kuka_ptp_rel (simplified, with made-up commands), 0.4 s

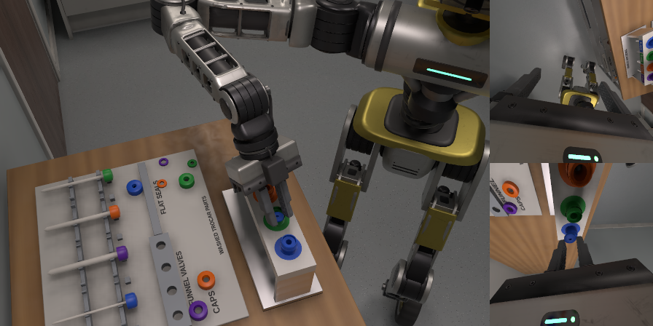R joints 106 73 -97 125 -80 64 -3, 404 -199 190, 29 41 -87, -82 57 0, 21. L joints 151 40 -109 108 140 -98 64, 307 149 382, 0 0 -100, 0 -100 0, 110. Torso joints 421. Base. Camera 848 -81 910, -57 -23 -79, -37 93 0

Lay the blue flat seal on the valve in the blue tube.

R: PTP_REL {A1 0.48, A2 -6.41, A3 -3.80, A4 -2.63, A5 -2.59, A6 -3.95, A7 3.57}
R: GRIP(19.7)
L: PTP_REL {A1 0.02, A2 -0.01, A3 0.01, A4 0.05, A5 0.02, A6 0.02, A7 0.05}
